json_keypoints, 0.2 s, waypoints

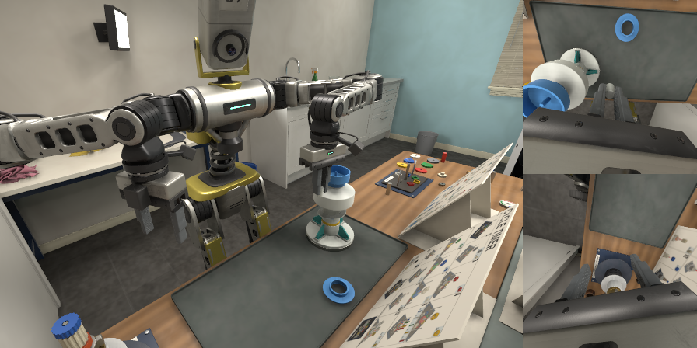R 311 -344 274, 0 0 -100, 89 45 0, 70. L 387 42 245, 1 -1 -100, -18 -98 1, 15. Base. Camera 728 -448 578, -69 58 -44, 66 75 -3
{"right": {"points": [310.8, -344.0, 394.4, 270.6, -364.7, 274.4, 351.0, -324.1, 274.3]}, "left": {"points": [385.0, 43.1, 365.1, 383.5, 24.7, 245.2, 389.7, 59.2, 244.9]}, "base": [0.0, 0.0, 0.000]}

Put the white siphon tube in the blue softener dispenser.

{"right": {"points": [310.5, -343.7, 394.3, 270.3, -364.5, 274.4, 350.7, -324.0, 274.2]}, "left": {"points": [374.4, 88.5, 393.9, 373.5, 78.0, 274.0, 377.0, 97.8, 273.9]}, "base": [-0.2, 0.0, 0.000]}
